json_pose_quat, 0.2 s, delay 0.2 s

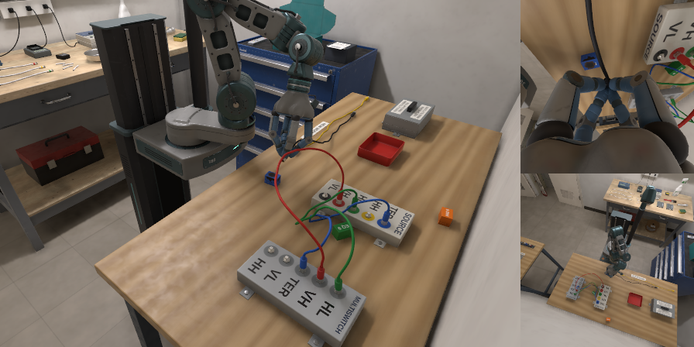R 409 38 116, 10 -38 -92, 64 -68 35, 7, tips 0 -16 154, 17 0 155, 0 9 157, -6 0 157. Base. Camera 817 -604 583, -49 64 -58, 78 62 2
{"arm": {"position": [0.409, 0.038, 0.116], "rotation": [0.199, 0.917, 0.345, -0.022], "gripper": 0.007, "thumb": [0.000, -0.016, 0.154], "index": [0.017, 0.000, 0.155], "middle": [0.000, 0.009, 0.157], "ring": [-0.006, 0.000, 0.157]}, "base": [0.000, 0.000, 0.000]}

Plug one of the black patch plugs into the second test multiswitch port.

{"arm": {"position": [0.417, -0.035, 0.129], "rotation": [0.110, 0.940, 0.320, 0.049], "gripper": 0.000, "thumb": [0.000, 0.010, 0.137], "index": [-0.024, 0.000, 0.122], "middle": [0.000, -0.034, 0.116], "ring": [0.036, 0.000, 0.115]}}
